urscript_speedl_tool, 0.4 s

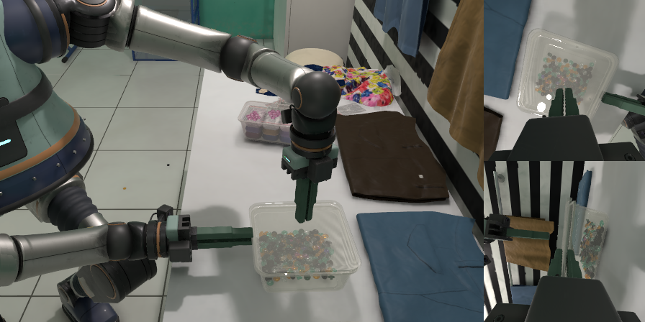R 10 584 600, 100 0 5, 0 100 0, 7. L 109 533 602, 0 100 0, -90 0 -43, 3. Camera 656, 0 57 82, 100 0 0

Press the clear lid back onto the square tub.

speedl(in_tool([0.000, 0.010, 0.000, 0.00, 0.00, 0.00]), a=5) # right
rq_move(241) # right
speedl(in_tool([0.000, 0.001, 0.068, 0.00, 0.00, 0.00]), a=5) # left
rq_move(255) # left
